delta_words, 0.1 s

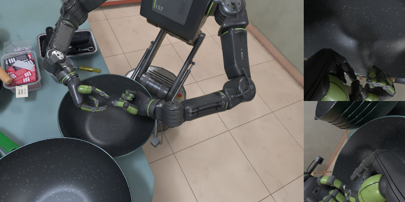R -67 603 365, 99 10 -8, -12 43 -90, 8, tips 15 30 124, 15 63 125, 6 44 74, -9 40 66, -21 39 60. L -44 602 370, -99 -6 15, -3 -82 -57, 0, tips 18 -37 106, 19 -54 108, 7 -44 66, -10 -42 59, -22 -40 53. Camera 750, 13 83 54, 99 -16 0

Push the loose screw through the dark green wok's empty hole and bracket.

R right 4 up 1 open 1t500500500i500501500m500500500l500500500 L right 0t500498499i500502499m500500500r500500500l501500501
